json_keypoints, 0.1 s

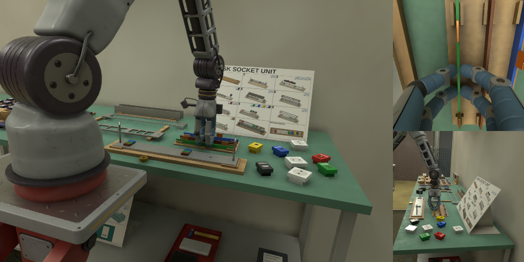R 740 -162 24, -1 0 -100, 100 0 -1, 1, tips 18 -8 148, 18 9 147, -18 9 148, -18 -8 147. Base. Camera -65 -368 322, 91 27 -30, 30 -95 4
{"arm": {"points": [740.8, -161.5, 144.1, 729.6, -161.7, 24.2, 750.6, -161.6, 24.1], "thumb": [18.4, -7.8, 147.6], "index": [18.4, 9.2, 147.4], "middle": [-18.4, 9.0, 147.6], "ring": [-18.4, -8.5, 147.3]}, "base": [0.0, 0.0, 0.000]}

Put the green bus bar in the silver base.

{"arm": {"points": [740.8, -161.5, 147.1, 730.1, -161.7, 27.2, 750.1, -161.6, 27.1], "thumb": [18.4, 6.2, 139.6], "index": [18.4, -10.8, 136.4], "middle": [-18.4, -11.0, 136.6], "ring": [-18.4, 10.5, 136.3]}}
